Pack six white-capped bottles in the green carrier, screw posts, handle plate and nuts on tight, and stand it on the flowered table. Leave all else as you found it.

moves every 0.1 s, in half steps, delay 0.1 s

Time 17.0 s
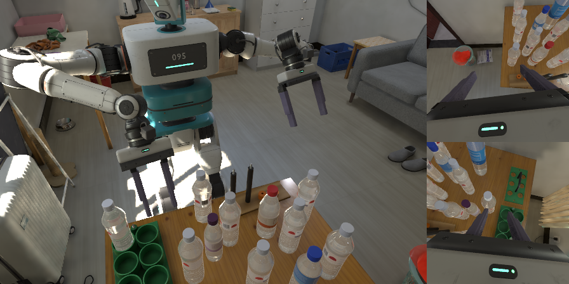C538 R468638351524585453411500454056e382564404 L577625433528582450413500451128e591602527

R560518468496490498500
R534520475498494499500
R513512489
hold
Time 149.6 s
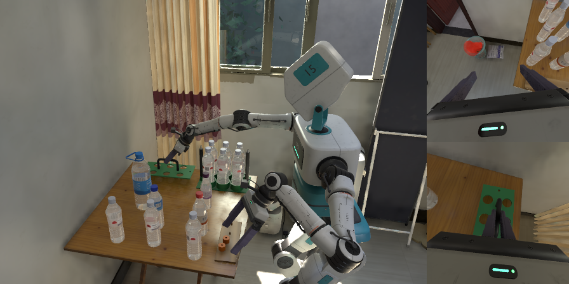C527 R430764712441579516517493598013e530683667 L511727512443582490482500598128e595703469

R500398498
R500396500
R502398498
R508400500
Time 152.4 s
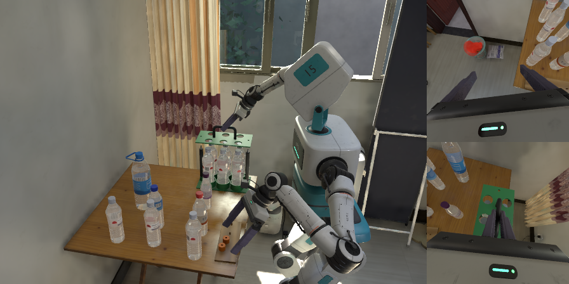C527 R507710698440579517518492598013e590615641 L511727512443582490482500598128e595703469

R492498504500502500500 L508500492500498500500 B492500508
R488498507 L510500491 B490500511
R487498511500502500500 L508500492500498500500 B489500513
R487498515500504500500 L508500492500498500500 B487500515
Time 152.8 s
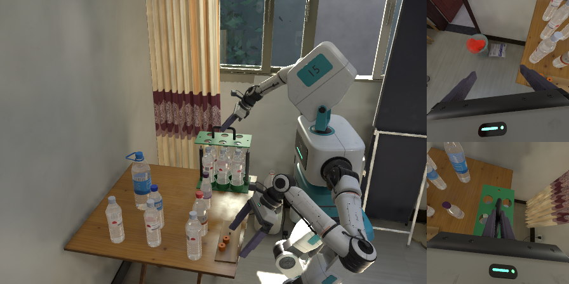C527 R506710696440579516516493598013e590616641 L519727508444582487478500598128e604701467

R489500519500506500500 L508500494500498500500e506510502 B486500516
R489498521500506502500 L506500496500498500500e498518504 B485500516
R489498523500506502500 L504500498e494516504 B485499516
R493498522500506500500 L502500498e496510502 B486499516
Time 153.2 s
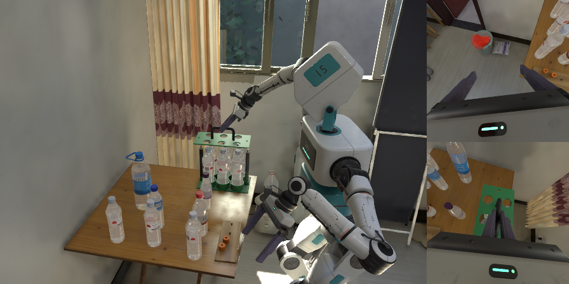C527 R505710695440579515515493599013e591616641 L533727501445582484471500596128e621703467

R495498522500506500500 Le496506502 B487500515
R495498522502506500500 L498500500 B488500514
R497498520500506500500 L496500502 B490500512
R501498522500506500500 L494500504500502500500 B493500509
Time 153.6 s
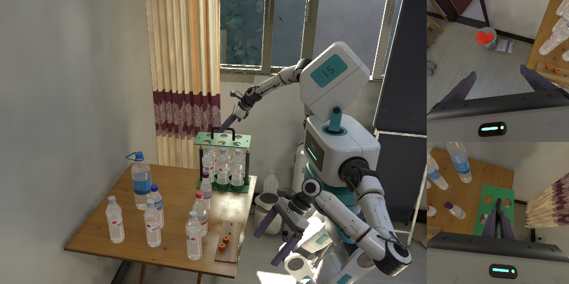C527 R506710695440579515515493599013e592617641 L542727498445582481467500594128e632704468

R505500520 L490500507 B495500506
R507500516500502500500 L490502509500502500500
R509500514500504500500 L490500509500502500500
R507500510 L492500506500502500500e490498501
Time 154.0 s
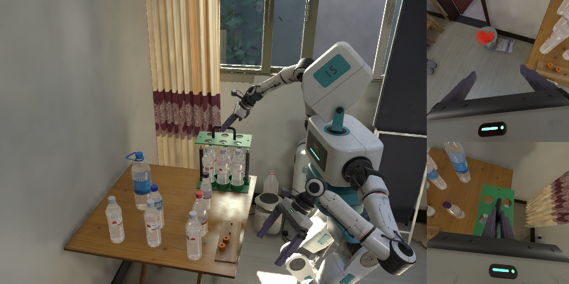C527 R507710697441579516517493598013e592616642 L543727499445582481468500595128e632704468

R504498506 L494500504500502500500e498490498
Le502492498
hold
hold
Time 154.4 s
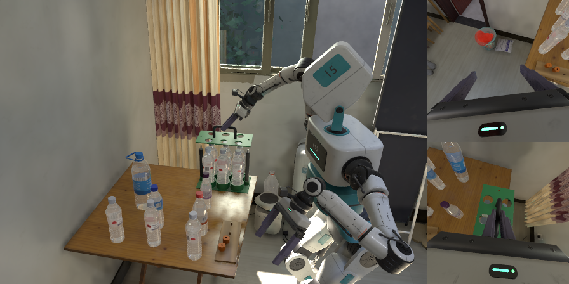C527 R508710698441579516517493598013e593616643 L542727499445582482469500595128e631703468

hold
R500500500
R500512500e490504499
R500526498e478508497
R498532498e474512497
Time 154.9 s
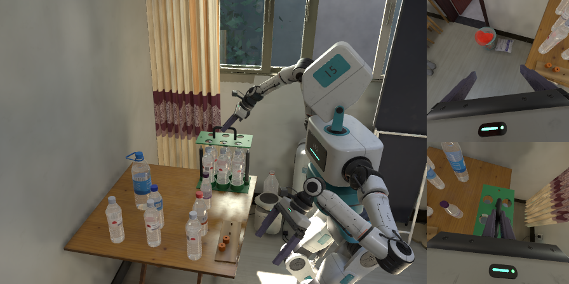C527 R508712698441579516517493598013e592617642 L542727499445582482469500595128e631703468

R500530500e472514495
R500518500e482510495
Re494504498
hold
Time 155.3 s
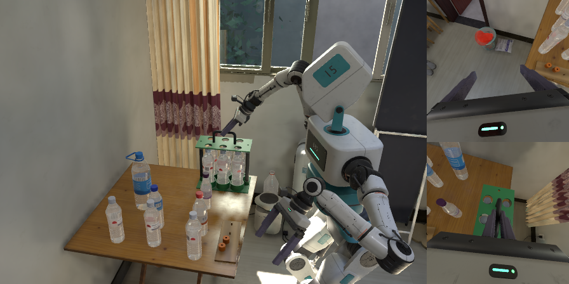C527 R507718698441579516517493598013e586619642 L542727499445582482469500595128e631703468

hold
R500502500498500500500
R500506500
R500510500498500500500
R502512500
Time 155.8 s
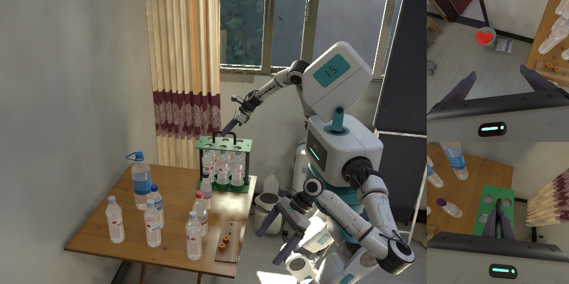C527 R507718698441579516517494598013e586619642 L542727499445582482469500595128e631703468

R502514500
R500514500
R500514500
R502512500
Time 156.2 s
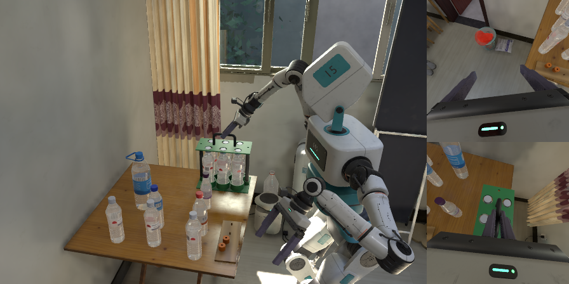C527 R507722698441579515517494598013e584619645 L542727499445582482469500595128e631703468

hold
hold
hold
R500508500
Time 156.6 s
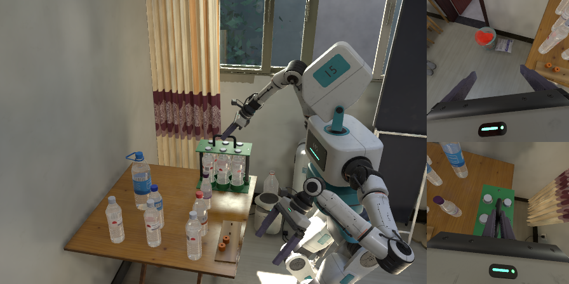C527 R507723698441579515517494598013e583619645 L542727499445582482469500595128e631703468

R500516500
R500520500
R500516500
R500510500e494502506
